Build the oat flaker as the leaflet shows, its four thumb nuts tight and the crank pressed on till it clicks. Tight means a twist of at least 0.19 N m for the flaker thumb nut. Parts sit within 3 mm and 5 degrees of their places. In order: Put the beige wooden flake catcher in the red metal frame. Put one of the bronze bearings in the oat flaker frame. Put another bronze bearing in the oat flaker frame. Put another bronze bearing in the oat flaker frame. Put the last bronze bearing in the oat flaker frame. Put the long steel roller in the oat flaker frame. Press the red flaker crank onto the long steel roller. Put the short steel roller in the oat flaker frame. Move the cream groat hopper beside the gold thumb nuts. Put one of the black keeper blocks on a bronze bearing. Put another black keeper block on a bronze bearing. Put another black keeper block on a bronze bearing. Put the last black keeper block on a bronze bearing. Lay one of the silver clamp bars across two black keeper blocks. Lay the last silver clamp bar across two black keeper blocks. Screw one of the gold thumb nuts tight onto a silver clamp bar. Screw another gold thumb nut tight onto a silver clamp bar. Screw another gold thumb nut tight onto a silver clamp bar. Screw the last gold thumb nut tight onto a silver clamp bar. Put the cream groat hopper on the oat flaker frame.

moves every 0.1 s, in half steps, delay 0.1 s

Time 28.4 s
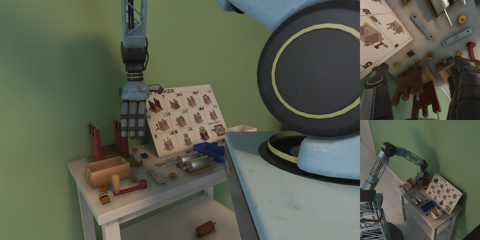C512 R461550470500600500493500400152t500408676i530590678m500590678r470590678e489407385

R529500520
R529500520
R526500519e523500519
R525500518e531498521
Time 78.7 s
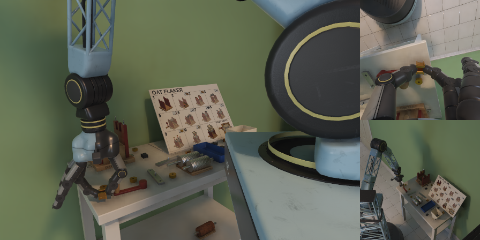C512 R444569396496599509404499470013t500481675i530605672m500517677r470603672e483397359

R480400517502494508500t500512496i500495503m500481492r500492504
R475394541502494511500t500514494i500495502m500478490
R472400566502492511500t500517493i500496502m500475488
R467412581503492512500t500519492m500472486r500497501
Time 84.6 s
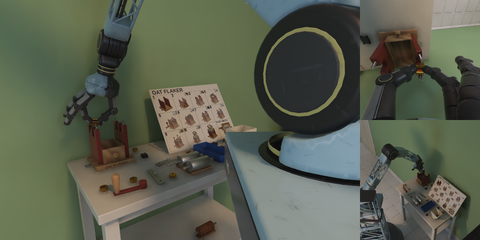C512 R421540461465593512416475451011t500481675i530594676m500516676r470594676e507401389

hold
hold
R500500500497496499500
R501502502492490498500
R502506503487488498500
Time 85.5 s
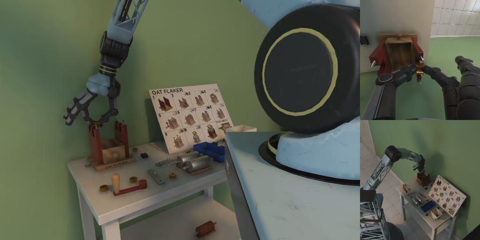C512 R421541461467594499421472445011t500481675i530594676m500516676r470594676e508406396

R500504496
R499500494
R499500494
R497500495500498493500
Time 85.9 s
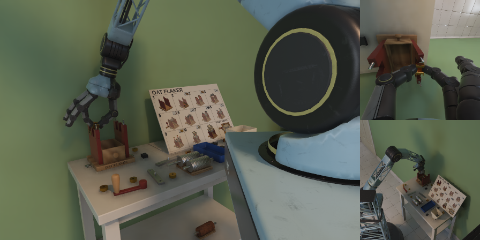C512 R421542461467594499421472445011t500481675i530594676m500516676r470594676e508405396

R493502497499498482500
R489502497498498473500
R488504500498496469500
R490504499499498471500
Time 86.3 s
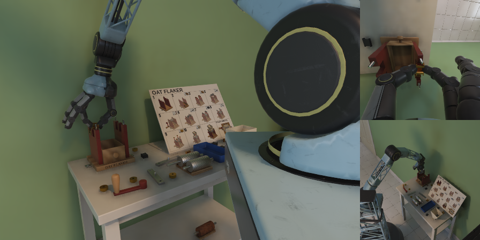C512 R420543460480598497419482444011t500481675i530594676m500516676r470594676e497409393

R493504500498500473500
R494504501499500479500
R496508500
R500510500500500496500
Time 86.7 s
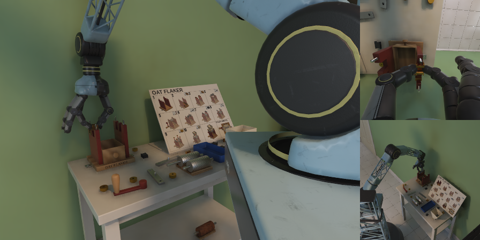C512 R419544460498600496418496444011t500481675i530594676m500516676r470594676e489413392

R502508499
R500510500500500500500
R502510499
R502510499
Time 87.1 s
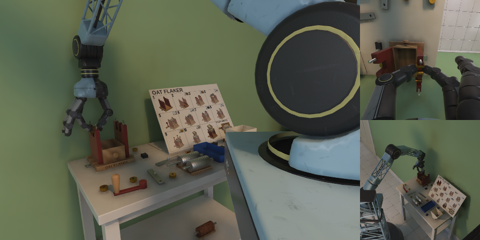C512 R420546460498600495418496443011t500481675i530594676m500516676r470594676e488414393

R500512500
R499512498
R500510500
R502506499
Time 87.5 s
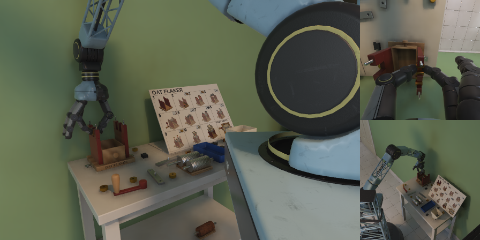C512 R419549460498600495418496443011t500481675i530594676m500516676r470594676e487415394

R502506499
R500506500
hold
hold
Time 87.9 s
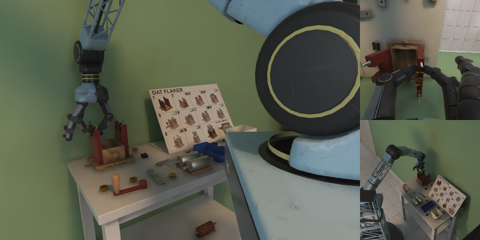C512 R420550460498600495418496443011t500481675i530594676m500516676r470594676e487416394

hold
hold
Rt500511496m500484494
R500498500t500499500m500499500
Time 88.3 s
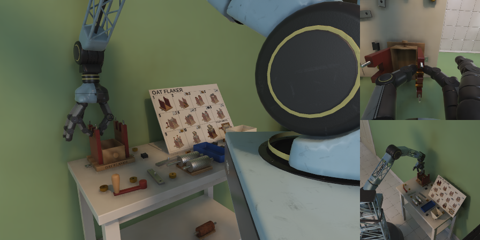C512 R420550460498600495418496443012t500481675i530594676m500516677r470594676e487416394

Rm500501500
hold
Rt500500499m500500499
Rt500499499m500500499
Rt500496500m500503500
Rt500496500m500503500
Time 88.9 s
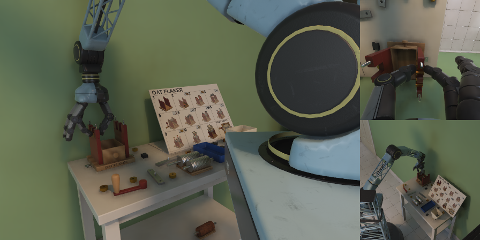C512 R420550460498600495418496443018t500478675i530594676m500519677r470594676e487416394

R501496497m500503500
R501482497t500498500i500514493m500502500r500514493
R502464499t500498501i500520489m500502501r500520489
R508442502i500523486m500502501r500520488
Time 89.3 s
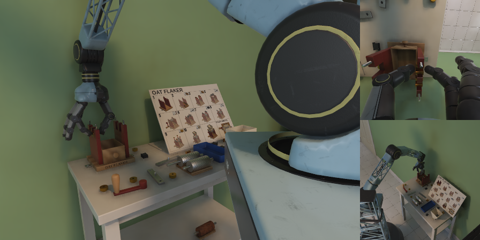C512 R420546460498600496418496443024t500475675i530605671m500522677r470605671e488414393

R522428505502504499500t500497501i500516489m500503501r500516489
R558438511505508497500i500511491r500512491
R593458519508512493500i500506494r500508493
R613476525509514492500i500504496r500504496
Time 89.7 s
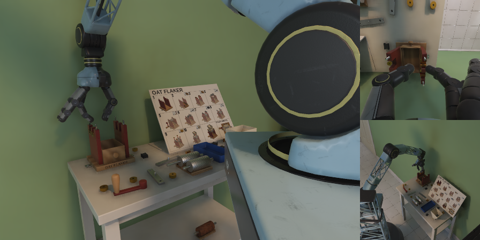C512 R432533463500600499415500448029t500473676i530622659m500525678r470622659e496405387

R616488526511516491500m500501500r500502498
R617498523512518488500
R617504523512520488500r500501499
R617510523513520487500
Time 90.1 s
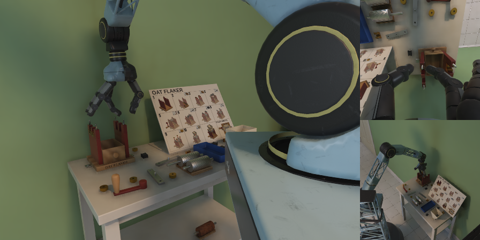C512 R458532468507599507409509460030t500472676i530624657m500525678r470624657e503398382

R617512523512522486500
R612516523511522484500
R613522525513522483500
R613528525513522483500
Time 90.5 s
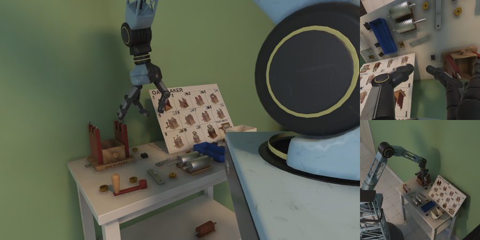C512 R483536474519597514405522477030t500472676i530624657m500526678r470624657e505396380

R612530523511522484500
R611534524509522483500
R611538524509520483500
R609544525509518483500
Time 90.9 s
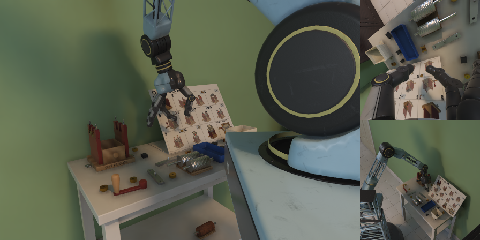C512 R508543478532593516406534495030t500472676i530624657m500526678r470624657e502399384

R606548525507516484500
R598554520506514487500
R586558518505512490500
R559552513504508491500
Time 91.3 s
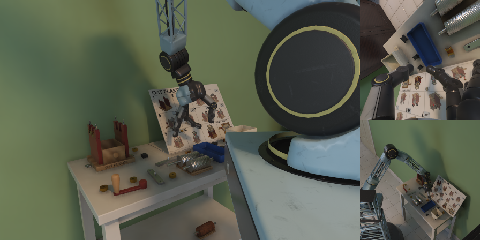C512 R528553483542590516409541506030t500472676i530624657m500526678r470624657e499407393

R533542508503504493500
R514526503502502496500
R505512501
R501502502500500500500
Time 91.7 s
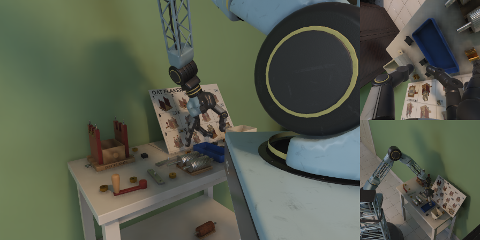C512 R535560484546588515411545509030t500472676i530624657m500526678r470624657e496412397

R500502500
hold
hold
hold
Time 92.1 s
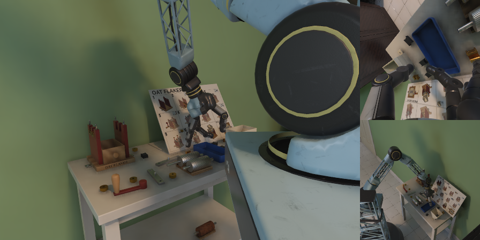C512 R535561484546588515411545509030t500472676i530624657m500526678r470624657e496413398

hold
R502504499
R502508499
R502512499
R502512499
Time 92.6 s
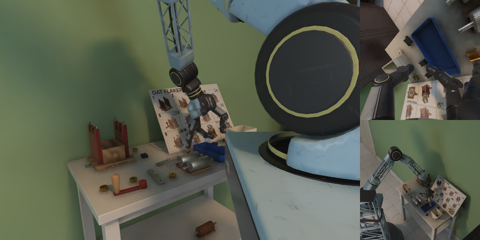C512 R535562484546588515411545509030t500472676i530624657m500526678r470624657e496413398

R503510498
R503510498
R502510499
R500510500
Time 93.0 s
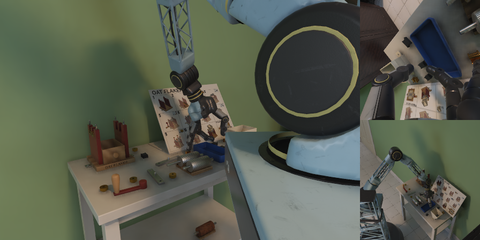C512 R536565484546588515411545509030t500472676i530624657m500526678r470624657e495415400

R500510500
R499512498i500499501
R500498500i500499501
hold
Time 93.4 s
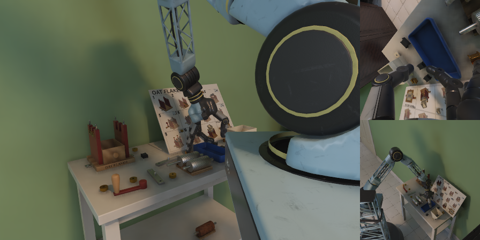C512 R536565484544588515410543509030t500472676i530624657m500526678r470624657e497415400

Ri500501500
hold
hold
hold
hold
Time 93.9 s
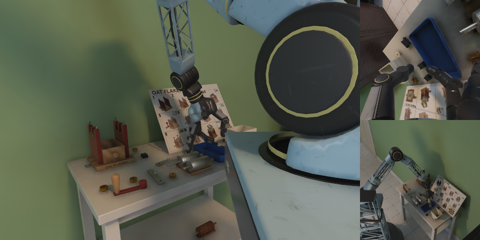C512 R536565484545588515411544509030t500472676i530625657m500526678r470624657e495415400

R500502500502500499500
hold
R499502498
hold
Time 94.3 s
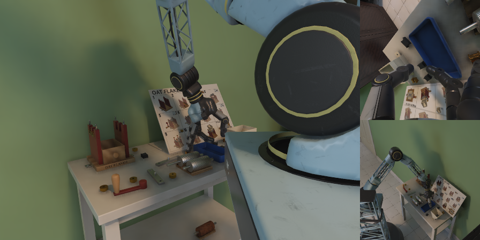C512 R536565484545588516411544510030t500472676i530625657m500526678r470624657e495415400

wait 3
R500500496
R498502485
R497502476
R497500472
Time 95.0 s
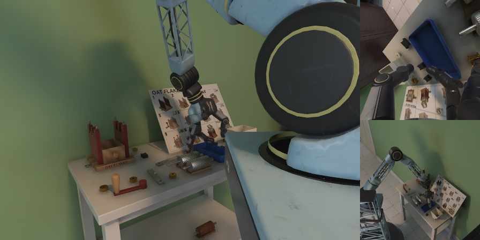C512 R535566481545588516411544510030t500472676i530625657m500526678r470624657e494414398

R498500473
R498500473
R497500479
R497502488i500499500
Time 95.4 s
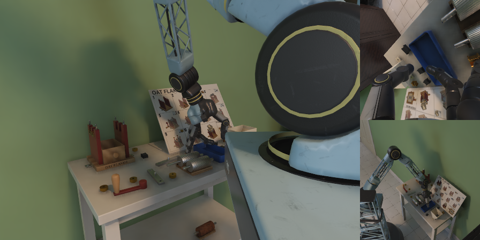C512 R535566476545588516411544510030t500472676i530625657m500526678r470624657e492413395

hold
hold
hold
R500490500501498497500i500501499
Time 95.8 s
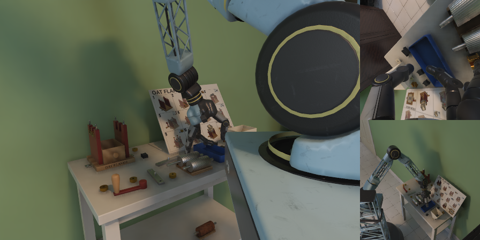C512 R534566475545588516411544510030t500472676i530625656m500526678r470624657e493413395

R502480499501496497500
R500466500i500499502
R501460502i500499502
R501474502500500500500
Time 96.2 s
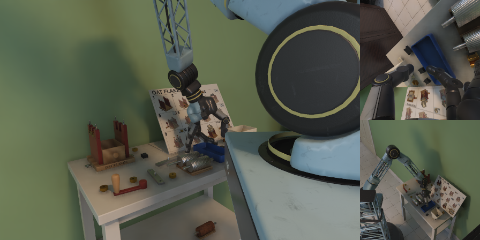C512 R535559475546587517411545508030t500472676i530626656m500526678r470624657e494409391

R500492500i500499501
hold
hold
R482496497497492507500m500499500
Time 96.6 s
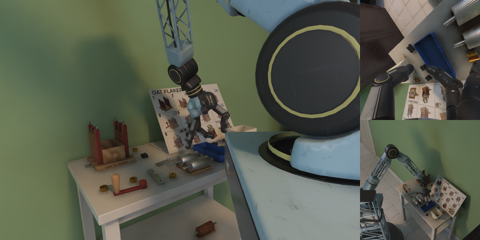C512 R535558475546587517411545508030t500472676i530625657m500526678r470624657e495408391

R463496492494482513500
R453506488491472520500
R446518488486464527500e563476508
R447522490483462529500e564486517
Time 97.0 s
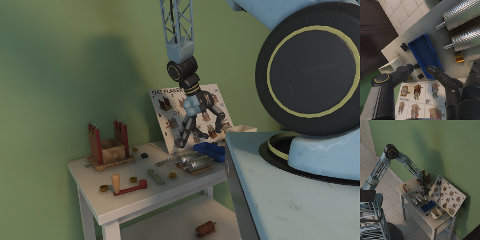C512 R525560473530594518406532487029t500472676i530625657m500525678r470624657e504403391

R448522492482462527500e568492527
R446526493479462527500e567504537
R446528493476462526500e559514544
R454530493480468521500
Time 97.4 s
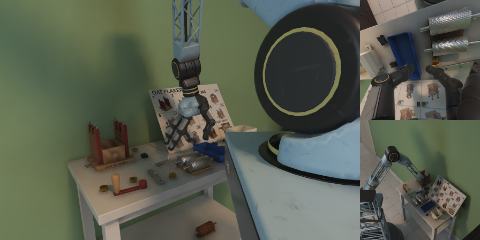C512 R514565471511599510409514461029t500472676i530625657m500525678r470624657e516404397

R462526495486478515500
R476518496491488508500
R489510497496494505500
hold
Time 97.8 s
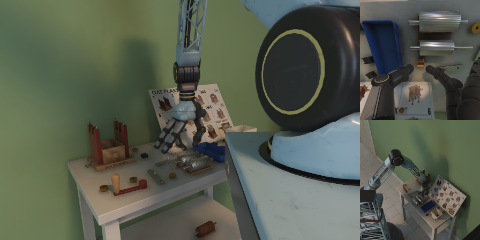C512 R507570470502600502415502447029t500472676i530625657m500525678r470624657e521407403

R502502499
R500502500498500501500
hold
hold
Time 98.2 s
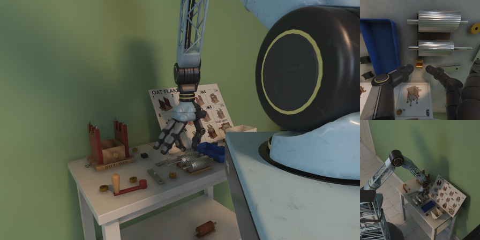C512 R506570470500600501416501446029t500472676i530625657m500525678r470624657e522407404

hold
R500514504500506500500
R501530509500512500500
R500534507
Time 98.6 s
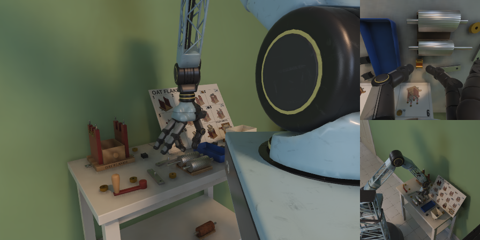C512 R507572471500600501414501449029t500472676i530625657m500525678r470624657e521409406

R499528503500502500500
R500520500
R500516500t500502500m500499500
R500508500t500505500m500496500
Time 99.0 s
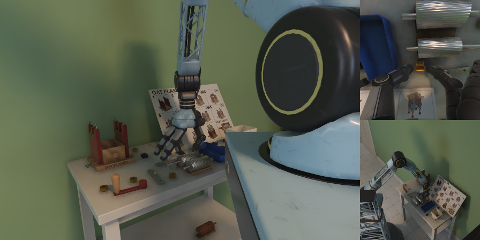C512 R507578471500600500413501451029t500472676i530625657m500525678r470624657e520413409

hold
Rt500505500m500496500
Rt500505500m500495500
Rt500505500
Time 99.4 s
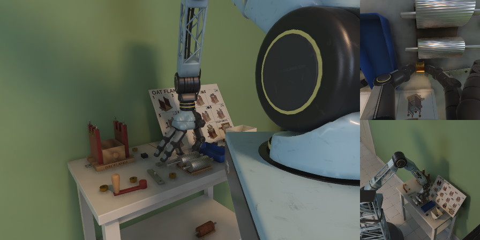C512 R507579471500600501413501451019t500478676i530625657m500520678r470624657e520413409

Rt500505500m500495500
R500502500t500504498i500499500m500494497r500499501
Rt500512495i500496503m500481492r500497503
Rt500519491i500493506m500470485r500494505
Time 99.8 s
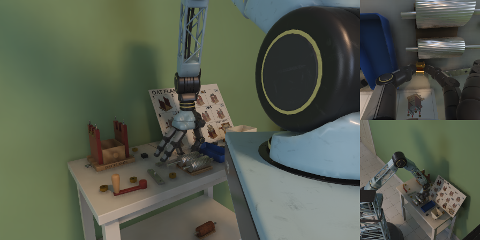C512 R507579471500600501413501451014t500481676i530621660m500518678r470624658e520413409

Rt500521490i500493506m500468484r500492506
R499496498t500521491i500494505m500468484r500492506
R499482498t500519492i500494504m500471486r500492506
R500466500500502500500t500513495i500494504m500479491r500492505
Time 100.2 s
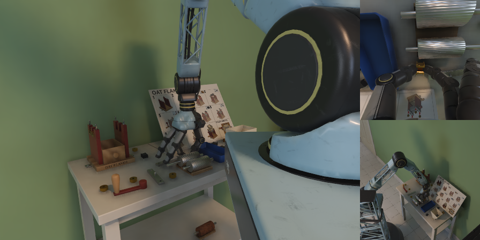C512 R506578471500600501413501451011t500482675i530611668m500517677r470615665e520412408

R497450499498510501500t500508497i500495503m500486494r500492505
R493442500498520501500t500509497i500495503m500484494r500492505
R480436502497536502500t500512496i500495503m500480492r500493504
R471434501494548501500t500514494i500495502m500476489r500493504
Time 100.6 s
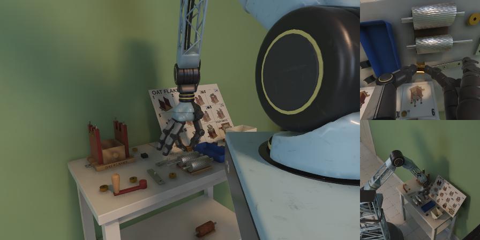C512 R504566471499600500406499466012t500481675i530605672m500517677r470605670e520406401

R465438500494554501500t500517493i500496502m500473488r500493504
R465444500495556503500t500519492i500497502m500471486r500494503
R465448500495558503500t500521491i500495502m500468484r500494503
R466452502494558506500i500497502r500495503e475488473
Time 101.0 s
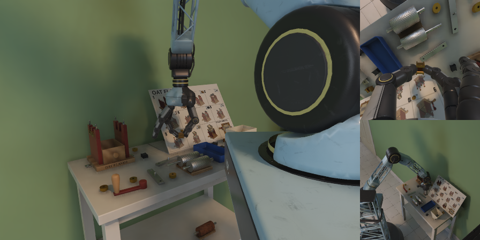C512 R497553471496600497400497508011t500482675i530600674m500517677r470598674e515401394

R463456501496558505500i500498500e477488474
R465460500496558505500i500498501e482488474
R467464499497558507500
R463464501499558505500i500497501
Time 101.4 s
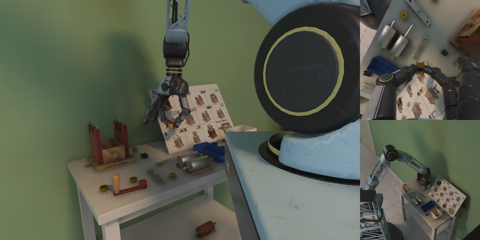C512 R490545472491600497411494546011t500482675i530597675m500517677r470595676e510399388

R462464499499558505500
R461468498500556507500
R462470499501556506500
R461470500501558506500
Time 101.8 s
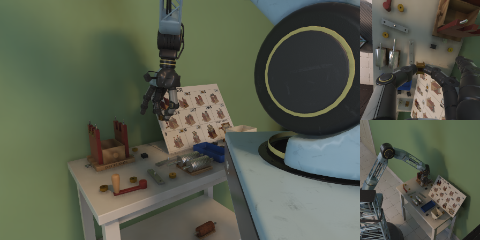C512 R482538472486599502440490580011t500482675i530595676m500517677r470594677e506396381

R457474498501558506500
R457476498503558505500
R455478499503558505500
R452480498503556505500
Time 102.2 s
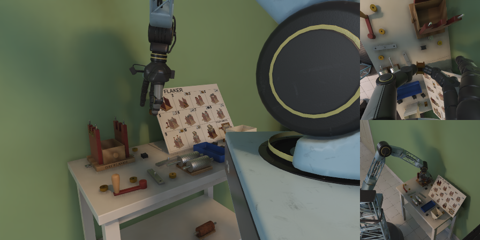C512 R471531472485598511487487598011t500482675i530595676m500517677r470594677e500394373

R450484498505556504500
R446486500505558501500
R443490499505558501500
R441496498507558503500
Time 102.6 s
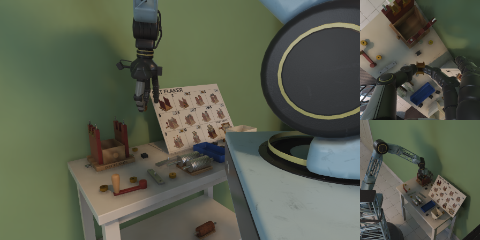C512 R459528472489597520531484594011t500482675i530595676m500517677r470594677e489396365

R437504501507558503500
R434514500507558500500
R433528501506556499500
R440540501506550499500e399574468
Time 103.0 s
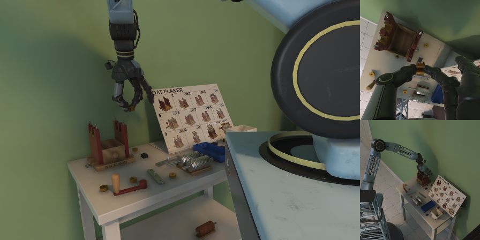C512 R445531473499596527568481571011t500482675i530595676m500517677r470594677e470406357

R461544500504536500500
R481540500504522500500
R496524500503512501500
R497512499
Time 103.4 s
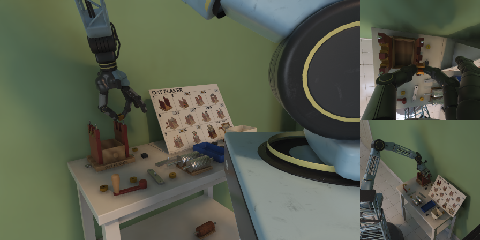C512 R440539473505595529580479556011t500482675i530595676m500517677r470594677e458416354

hold
R502500499500500500500
R500500500
hold
hold
